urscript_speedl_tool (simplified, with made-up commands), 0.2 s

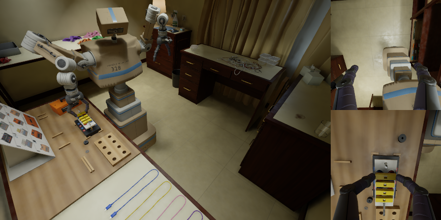R -500 647 747, -2 100 4, 71 -1 71, 46, tips 0 -32 146, 0 30 147. L -12 443 1139, 0 100 0, -72 0 -70, 126, tips 0 75 146, 0 -74 147. Base. Camera 1556, 1 64 77, 100 -2 0

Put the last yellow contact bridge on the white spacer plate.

right: speedl(in_tool([0.001, -0.005, 0.018, 0.02, -0.01, 0.02]), a=5)
right: rq_move(193)
right: set_thumb([0.000, 0.000, 0.000])
right: set_index([0.000, 0.000, 0.000])
left: speedl(in_tool([0.000, 0.000, 0.000, 0.00, 0.00, 0.00]), a=5)
left: rq_move(0)
left: set_thumb([0.000, 0.000, 0.000])
left: set_index([0.000, 0.000, 0.000])
set_base([0.000, 0.000, 0.00])
